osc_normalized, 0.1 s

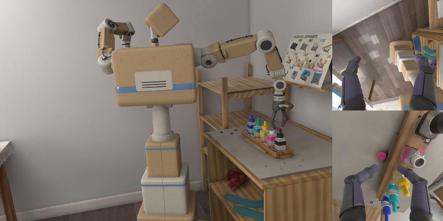R 60 -653 129, 0 1 -100, -59 80 1, 44, tips 0 -31 146, 0 30 146. L 455 279 450, 0 0 -100, 0 -100 0, 126, tips 0 75 146, 0 -74 147. Base. Camera -1634 -292 679, 96 15 -24, 14 -99 -8

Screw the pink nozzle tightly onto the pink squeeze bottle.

[0.010, -0.017, -0.035, -0.001, -0.001, 0.254, 0.30, 0.000, 0.000, 0.000, 0.000, 0.000, 0.000, 0.000, 0.000, 0.000, 0.000, 0.000, 0.000, -1.00, 0.000, 0.000, 0.000, 0.000, 0.000, 0.000, 0.000, 0.000, 0.000]
